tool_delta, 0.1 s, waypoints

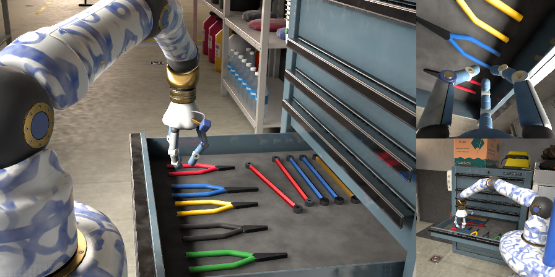R -50 490 1106, 0 100 0, -100 0 -10, 23, tips 0 -21 147, 16 9 147, -16 10 147. Camera 574, 1 36 93, 100 -2 0

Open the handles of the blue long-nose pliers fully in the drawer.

R502500509500500500489t500506499i495497499m505497500
